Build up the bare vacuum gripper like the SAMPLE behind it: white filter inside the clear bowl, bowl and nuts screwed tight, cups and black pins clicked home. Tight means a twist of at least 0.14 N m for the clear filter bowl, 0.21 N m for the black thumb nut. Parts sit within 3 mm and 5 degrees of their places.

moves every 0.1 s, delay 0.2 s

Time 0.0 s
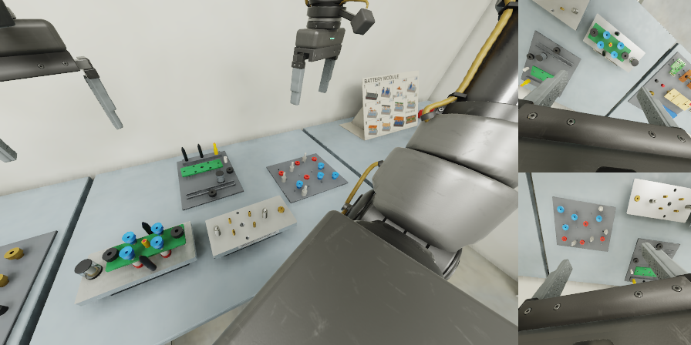C543 R532538361500600500429500430110e578474317 L432534305500600500429500430110e442469229 E456542

hold
B500500496
B501500487
B503500474
R502500500 B505500461
B506500450
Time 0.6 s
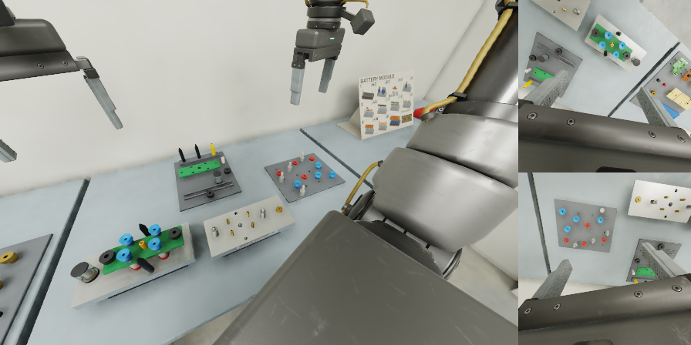C543 R532538362500600500429500430110e577474318 L432534305500600500429500430110e442469228 E456542

L502500501 B506500441
R501500500 B507500433
L501499500 B508499428
B508499424
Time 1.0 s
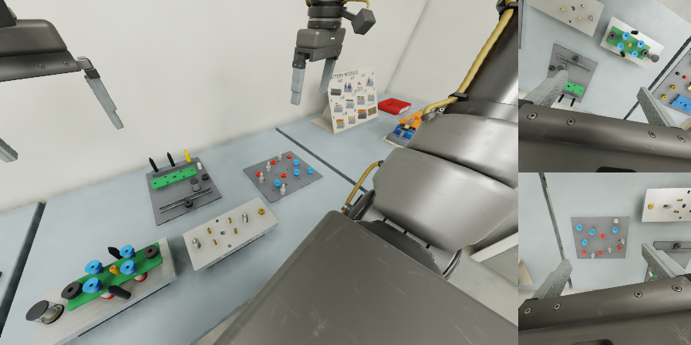C543 R532538361500600500429500430110e578474316 L433534305500600500429500430110e442469229 E456542

R501500500 B508499423
B508499425
B508499429
L500500499 B507499435
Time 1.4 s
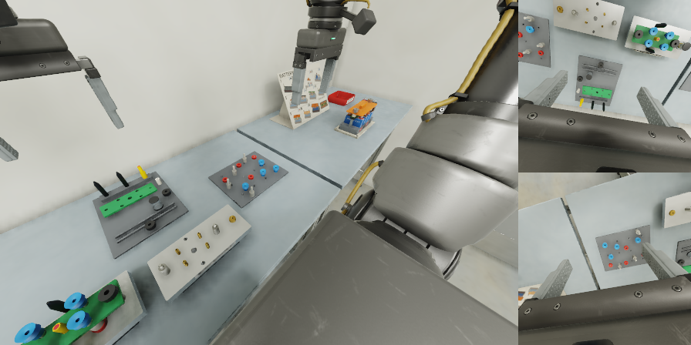C543 R532538361500600500429500430110e576474318 L432534305500600500429500430110e442469227 E456542

B506500444
R498499499 B505500453
B504500463
L499500499 B503500476
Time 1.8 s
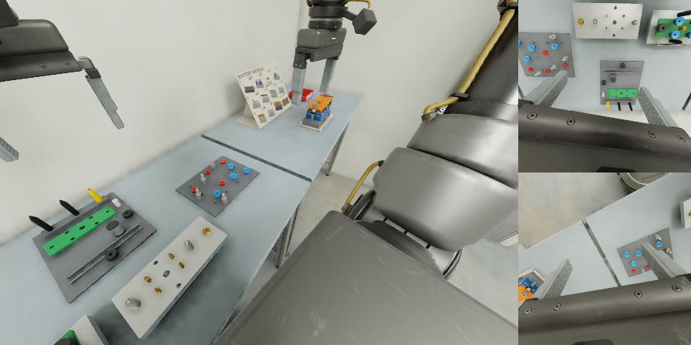C543 R532538361500600500429500430110e577474317 L432534305500600500429500430110e442469228 E456542

R499500500 B501500489
R498500500 L498500498
hold
hold
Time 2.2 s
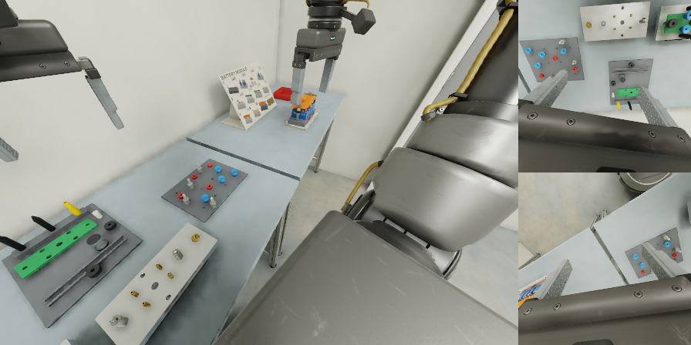C543 R532538362500600500429500430110e578474316 L432534305500600500429500430110e442469229 E456542

hold
hold
E505500
E525500
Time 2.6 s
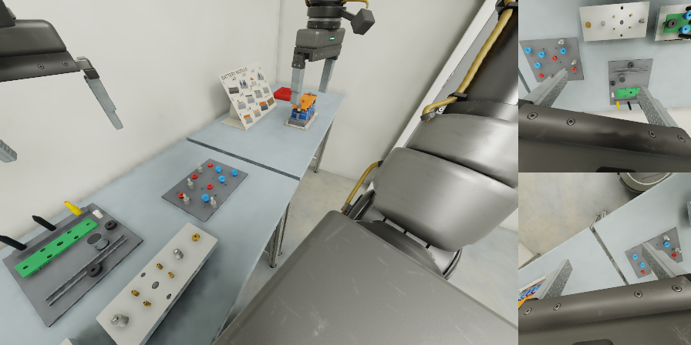C543 R532538362500600500429500430110e578474317 L432534305500600500429500430110e442469229 E456542

E557501
E590501
E614501
E624501
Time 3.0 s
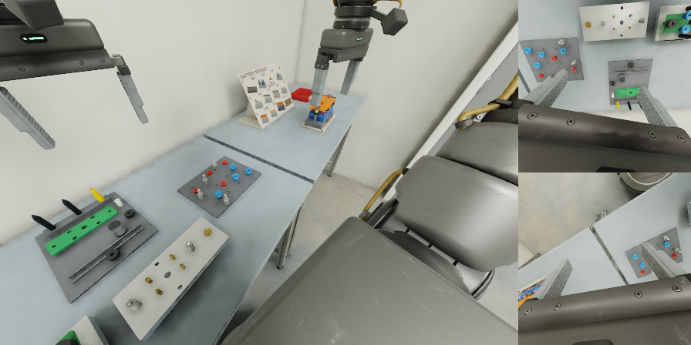C543 R557538353500600500416500445110e593474300 L448534317500600500416500445110e443469241 E467543

E616501
E592501
E557501
hold
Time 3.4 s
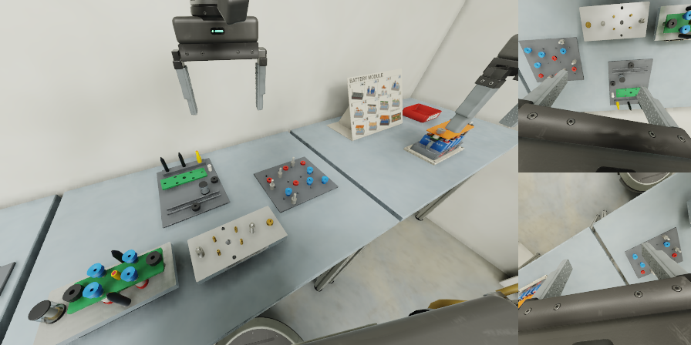C543 R609538311500600500400500492110e616474248 L496534331500600500400500492110e455469268 E496543

hold
hold
hold
hold
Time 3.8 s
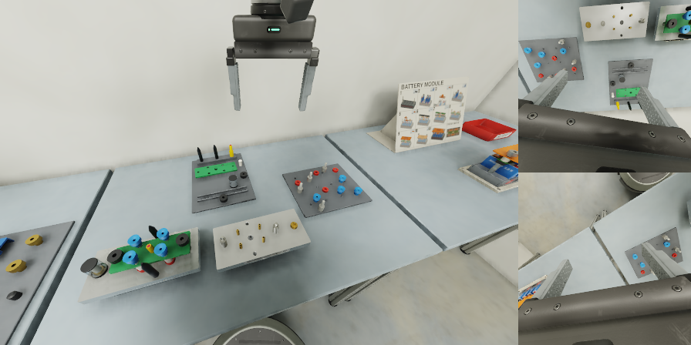C543 R616538301500600500400500501110e617474236 L506534332500600500400500501110e459469272 E501543

hold
L496506507499494500500
L493513515498488500500
L491519521497484500500
L490522523497482499500
L490524522497481499500
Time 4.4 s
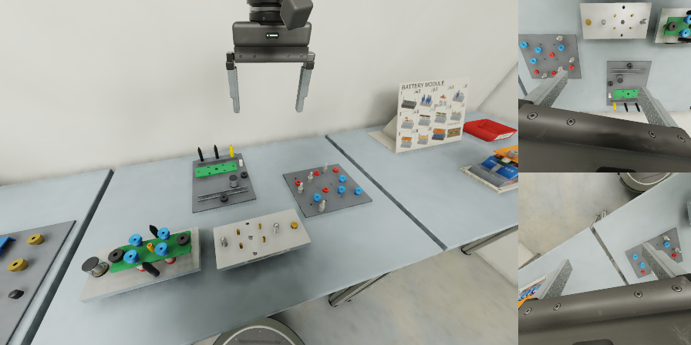C543 R616538301500600500400500502110e617474237 L504537336500600498400500490110e459472278 E501543

L490523522498481499500
L490523522498481499500
L490523522497481499500
L490523523497481499500
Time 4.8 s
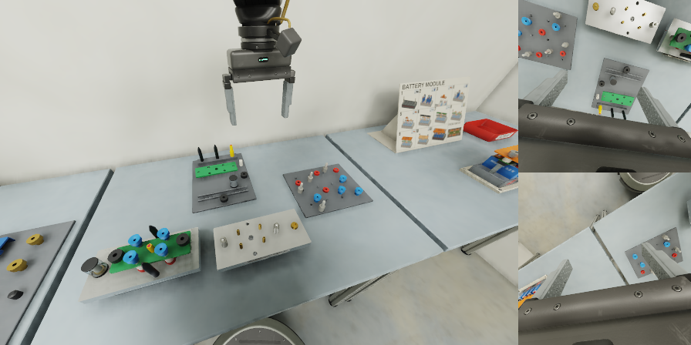C543 R616538301500600500400500501110e617474236 L499548346503600494409500460110e457477288 E501543

L490523524498481498460
L491523523498481498460
L490523523498481498460
L491523523498481498460
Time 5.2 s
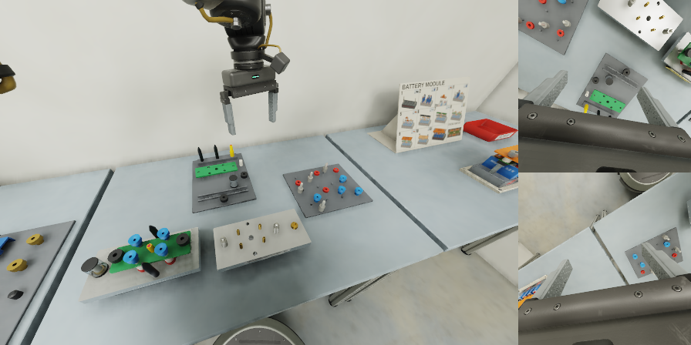C543 R616538301500600500400500501110e617474236 L495558356508599491423500436097e453485299 E501543

L491523523499481498460
L491523523499481498461e490524523
L490523524499481497500
L490523524498481497500
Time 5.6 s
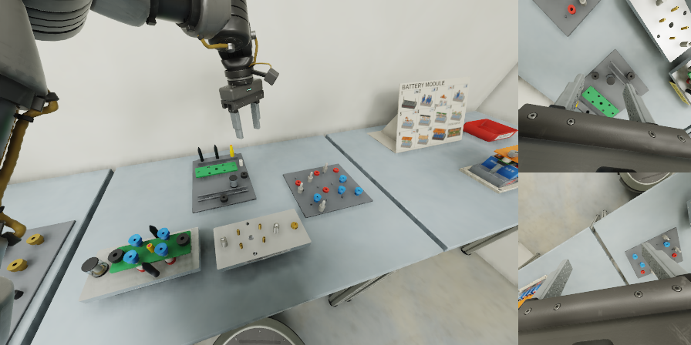C543 R616538301500600500400500501110e617474236 L492567365512599491442500419047e450494308 E501543

L491523524499481497500
L492523523500481497500
L491522523500481497500
L490522524500481497500
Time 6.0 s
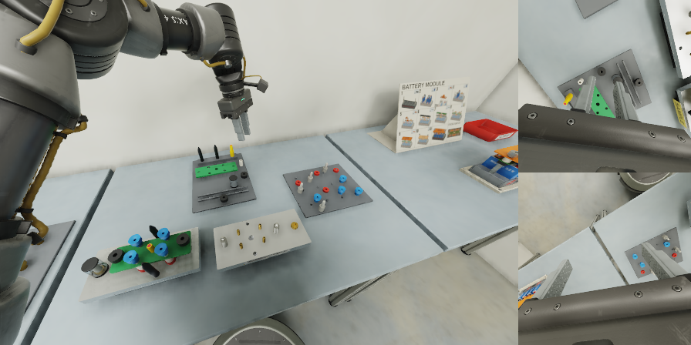C543 R616538301500600500400500501110e617474236 L488578376520598494470500405029e446504316 E501543

L491523524500481497500
L491524524500481497500
L491525522500481497500
L493528519500481497500
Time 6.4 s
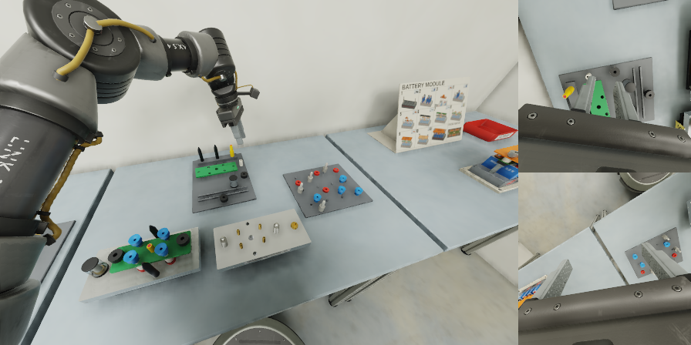C543 R616538301500600500400500501110e617474236 L484588386525597499498500400029e443514322 E501543

L495530515501482497500
L496528510501487498500
L498524505501493499500
L499515502
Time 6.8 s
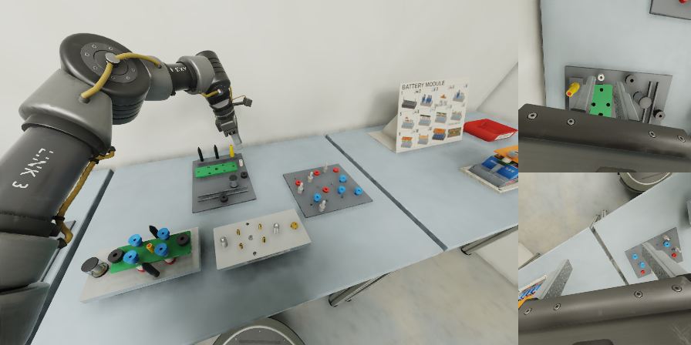C543 R616538301500600500400500501110e617474236 L481600393528596506522500403029e439524326 E501543

hold
hold
hold
hold
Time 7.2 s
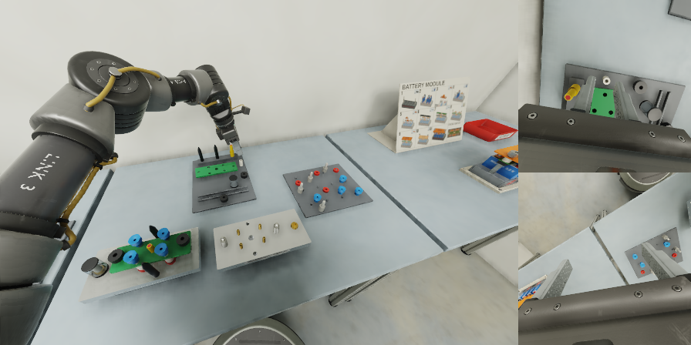C543 R616538301500600500400500501110e617474236 L481604393528596507524500403029e437526327 E501543

hold
L502509497
L503518494500500499500
L502525495
L500527499
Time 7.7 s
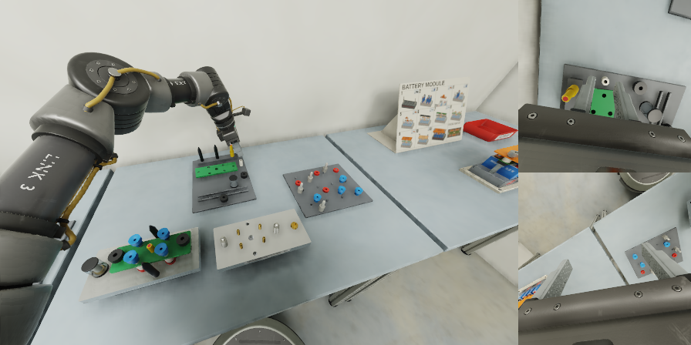C543 R616538301500600500400500501110e617474237 L482608392529596507524500403029e436528327 E501543

L500525500
L500518500
L500509500
hold
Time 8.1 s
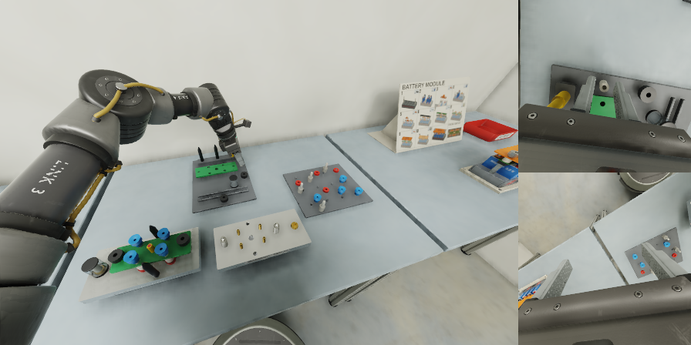C543 R616538301500600500400500501110e617474236 L482618392529595507524500403029e435534329 E501543

hold
hold
L500500500500499500470
hold
L500500499500500500500
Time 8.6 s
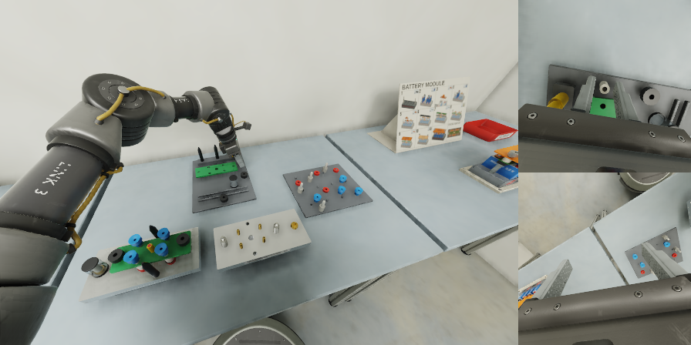C543 R616538301500600500400500501110e617474236 L482618392529595507525500403029e435534329 E501543

hold
hold
hold
L500499500
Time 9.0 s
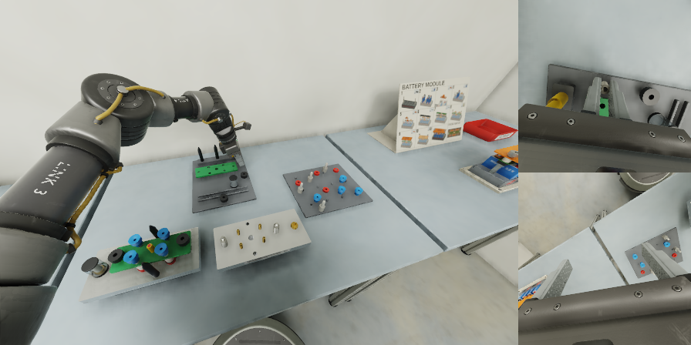C543 R616538301500600500400500501110e617474236 L482618392529595507525500403013e435534329 E501543

L500493500
L500485499
L503478494
L507474487
L515478472
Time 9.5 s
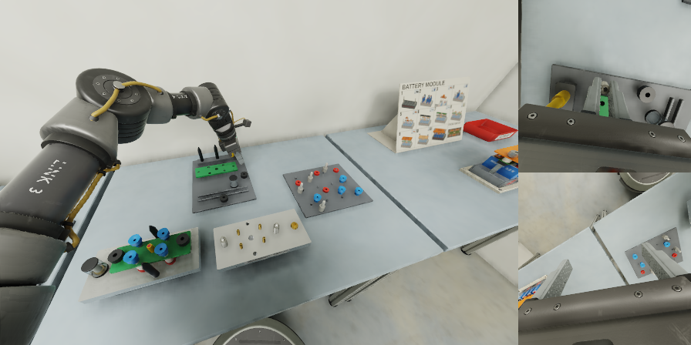C543 R616538301500600500400500501110e617474236 L483611390529595508525500403013e434531328 E501543

L523484459
L527489452
L528490450
L528491450
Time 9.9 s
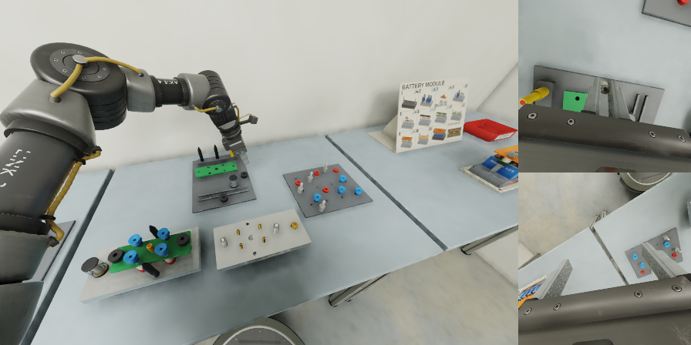C543 R616538301500600500400500501110e617474237 L493605373529595508525501403013e429522325 E501543

L528491451
L528491450
L528491450
L528491450
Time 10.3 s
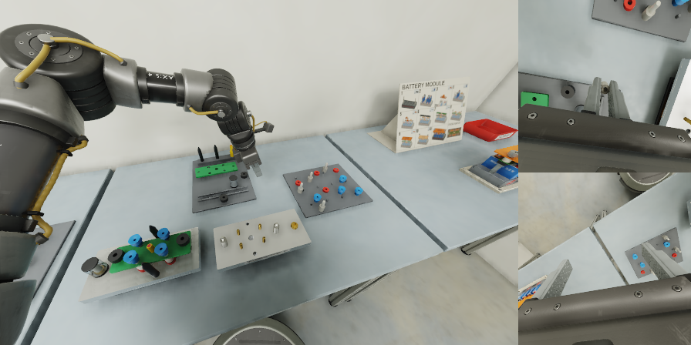C543 R616538301500600500400500501110e617474236 L505601352529595508525501403013e429517323 E501543

L528491450
L528491450
L528491450
L527493451
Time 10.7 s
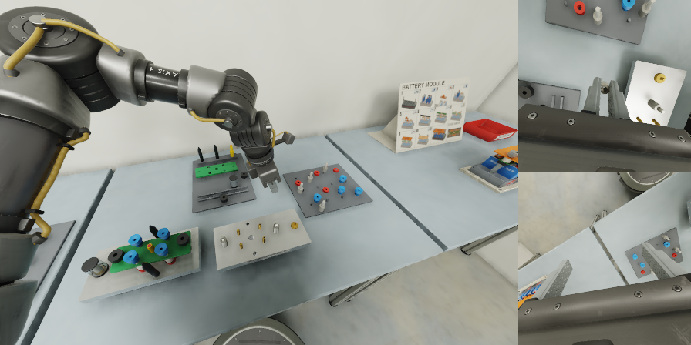C543 R616538301500600500400500501110e617474236 L515598333529595508525500403013e436513321 E501543

L526496454e531489492
L519506467
L510516483
L503514494
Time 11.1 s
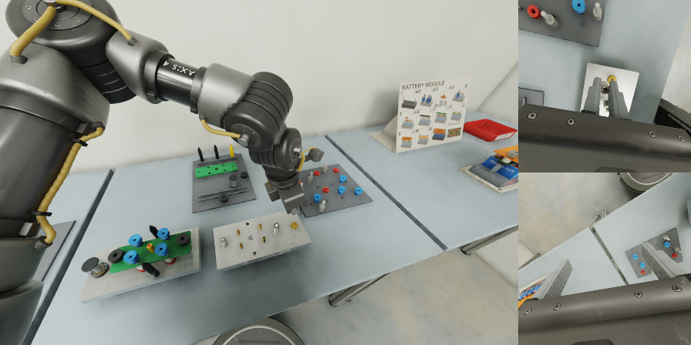C543 R616538301500600500400500502110e617474237 L526598315529595508525501403013e448509319 E501543

L500505499
hold
hold
L500500500
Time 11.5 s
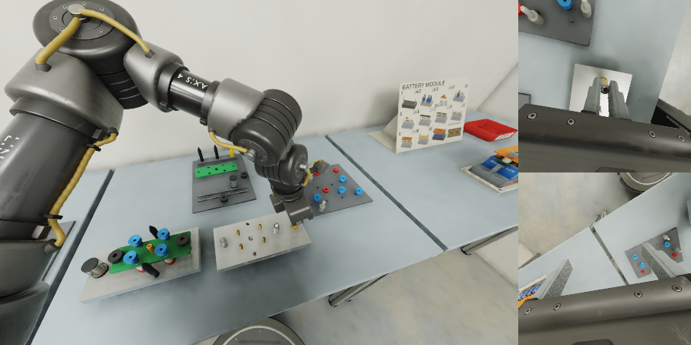C543 R616538301500600500400500501110e617474236 L526601313529595507525500403013e450512320 E501543

hold
hold
L499500501
L500500501
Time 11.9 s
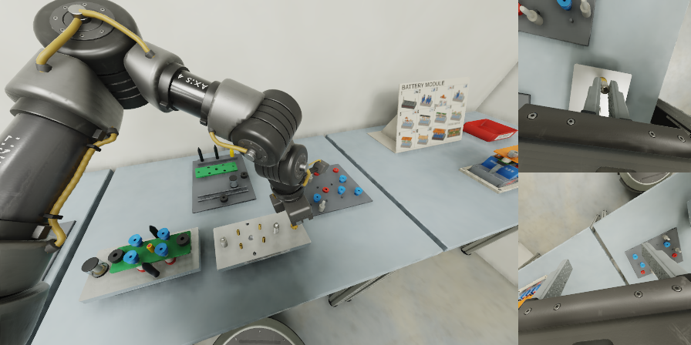C543 R616538301500600500400500501110e617474236 L526601314529595507525500403013e450512320 E501543

hold
hold
hold
L499504500
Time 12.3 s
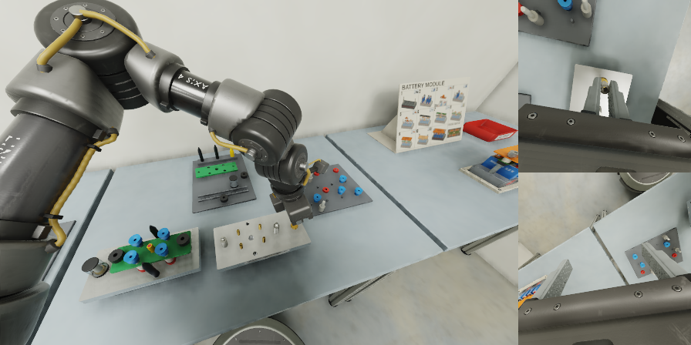C543 R616538301500600500400500501110e617474236 L526601314529595507525500403013e450512320 E501543

L499507501
L499507501
L500506500
L500507500
L500509500
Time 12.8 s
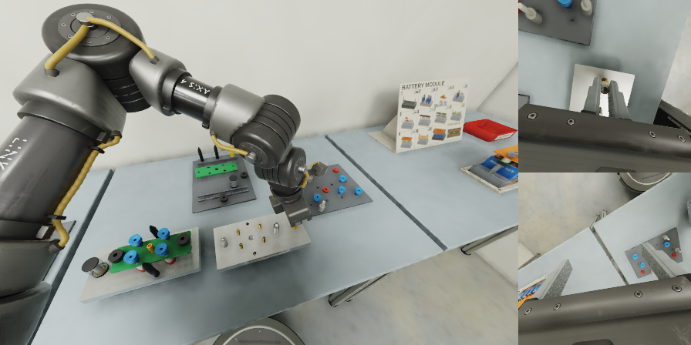C543 R616538301500600500400500501110e617474236 L526603314529595507525500403013e450514321 E501543

L500507500
hold
hold
hold
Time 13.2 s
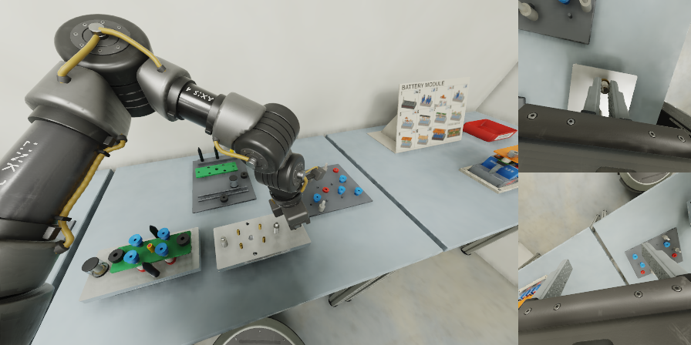C543 R616538301500600500400500501110e617474236 L526606314529595507525500403013e451516322 E501543

hold
hold
hold
L500499499
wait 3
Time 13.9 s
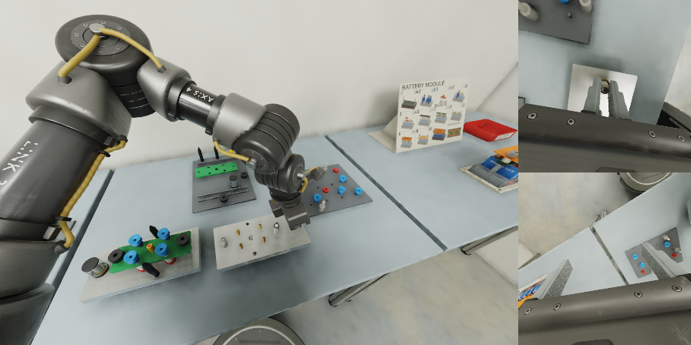C543 R616538301500600500400500501110e617474236 L526606314529595507525500403013e451516321 E501543

L500500500500500500510
L500500500500500500507
hold
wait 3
L500495500
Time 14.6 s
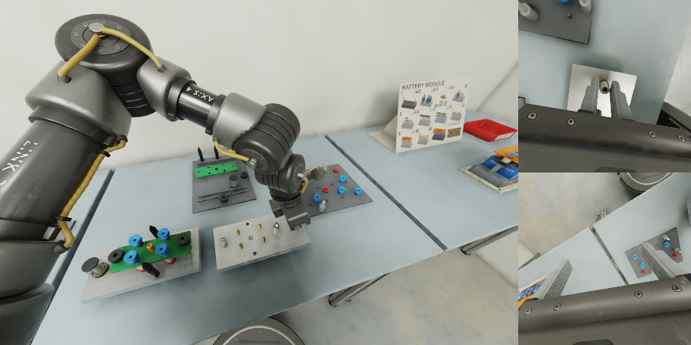C543 R616538301500600500400500501110e617474236 L526606314529595508525500403020e451516321 E501543

L499485500
L496477504500498501500
L489473510499495502500
L480480519499491503500
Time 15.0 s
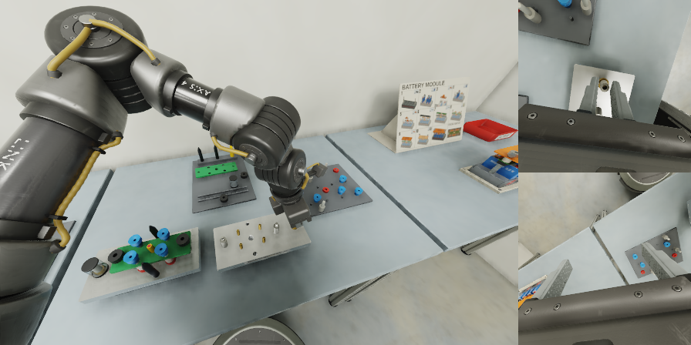C543 R616538301500600500400500501110e617474236 L526601314528596508526500403020e449512320 E501543

L471492528498486504500
L466502534497483505500
L465505536497482506500e483500501
L466506535497482506526e486500500
